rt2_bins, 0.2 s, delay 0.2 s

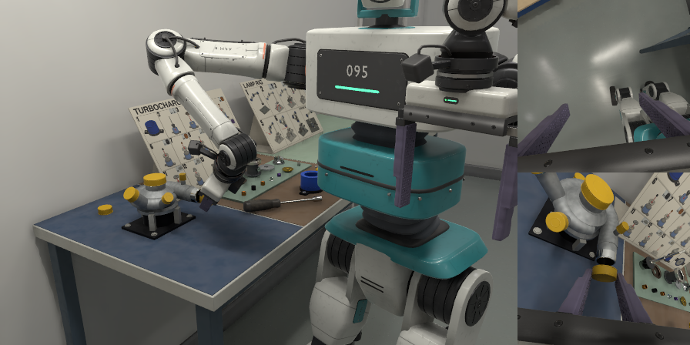R 239 -372 76, -18 -73 -66, -83 -25 50, 43. L 268 259 251, 0 0 -100, 0 -100 0, 128. Base. Camera 814 539 502, -59 -74 -32, -77 63 -3

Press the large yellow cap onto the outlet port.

0 129 126 128 128 128 128 189 128 128 128 128 128 128 0 128 128 128
